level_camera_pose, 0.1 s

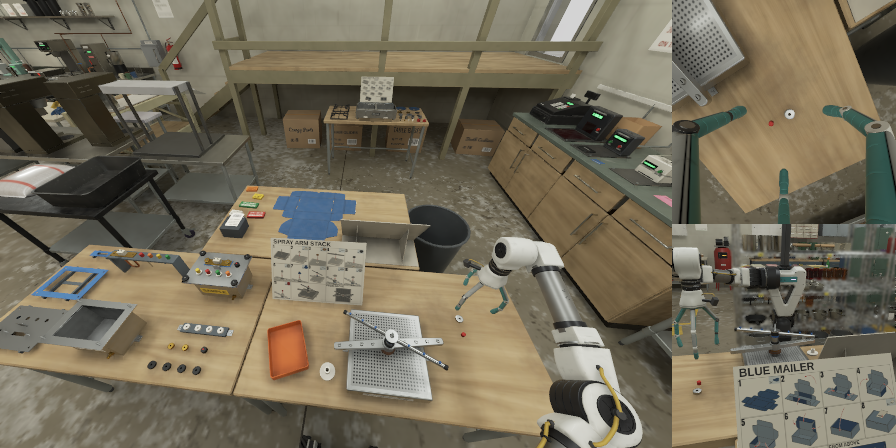R 510 796 421, 0 100 0, 91 0 41, 130, tips 0 -71 200, 63 37 200, -62 36 200. Base. Camera 981, 0 68 73, 100 1 0
R627699355500600500591500541130t500500500i500500500m500500500 B500500500

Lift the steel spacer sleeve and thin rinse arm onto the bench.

R614688350500600499595501532110t500512500i491494500m510494500
